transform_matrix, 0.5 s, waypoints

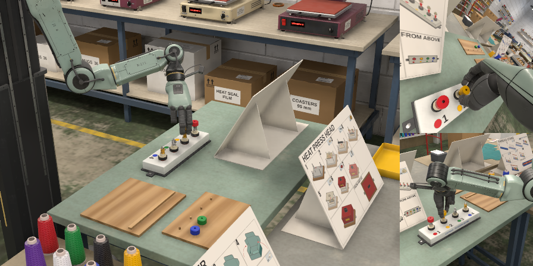R 456 271 98, 0 0 -100, 65 -76 0, 27, tips 19 34 148, 31 80 150, 8 80 150, -13 52 67. Base. Camera 1587 -1248 988, -52 74 -43, 82 57 -2
matrix: 0.757 0.654 0.001 0.456 0.654 -0.757 0.003 0.271 0.002 -0.002 -1.000 0.098; gripper: 0.027; thumb: 0.019 0.034 0.148; index: 0.031 0.080 0.150; middle: 0.008 0.080 0.150; ring: -0.013 0.052 0.067
base: 0.000 0.000 0.000

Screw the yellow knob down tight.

matrix: 0.063 0.998 -0.004 0.455 0.998 -0.063 0.000 0.267 0.000 -0.004 -1.000 0.098; gripper: 0.030; thumb: 0.019 0.031 0.148; index: 0.031 0.081 0.150; middle: 0.008 0.081 0.150; ring: -0.013 0.049 0.077
